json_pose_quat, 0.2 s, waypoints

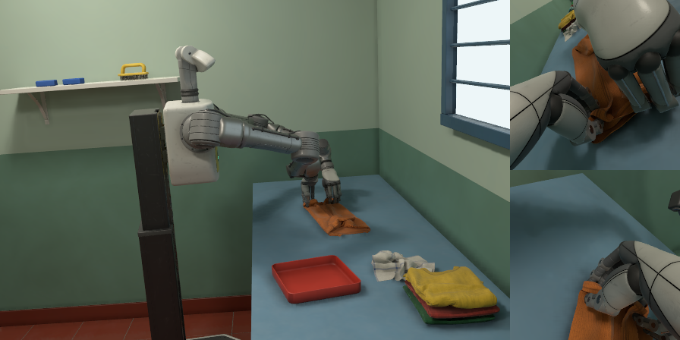R 536 301 818, 0 -2 -100, 15 99 -2, 9, tips 17 38 134, 25 64 135, 7 64 136, -11 63 132. L 645 304 817, 0 -6 -100, -8 100 -6, 3, tips 18 -45 131, 24 -63 133, 6 -65 134, -11 -65 131. Base. Camera 41 -1830 1482, 12 97 -22, 99 -14 -7
{"right": {"position": [0.536, 0.301, 0.818], "rotation": [0.001, 0.074, 0.997, -0.009], "gripper": 0.009, "thumb": [0.017, 0.038, 0.134], "index": [0.025, 0.064, 0.135], "middle": [0.007, 0.064, 0.136], "ring": [-0.011, 0.063, 0.132]}, "left": {"position": [0.645, 0.304, 0.817], "rotation": [0.001, -0.038, 0.999, -0.029], "gripper": 0.003, "thumb": [0.018, -0.045, 0.131], "index": [0.024, -0.063, 0.133], "middle": [0.006, -0.065, 0.134], "ring": [-0.011, -0.065, 0.131]}, "base": [0.000, 0.000, 0.000]}

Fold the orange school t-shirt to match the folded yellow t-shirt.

{"right": {"position": [0.534, 0.295, 0.814], "rotation": [-0.001, 0.074, 0.997, -0.011], "gripper": 0.000, "thumb": [0.017, 0.042, 0.135], "index": [0.025, 0.056, 0.136], "middle": [0.007, 0.056, 0.136], "ring": [-0.011, 0.055, 0.132]}, "left": {"position": [0.645, 0.302, 0.815], "rotation": [0.001, -0.038, 0.999, -0.027], "gripper": 0.001, "thumb": [0.017, -0.050, 0.130], "index": [0.023, -0.058, 0.132], "middle": [0.006, -0.063, 0.134], "ring": [-0.011, -0.062, 0.131]}, "base": [0.000, 0.001, -0.001]}
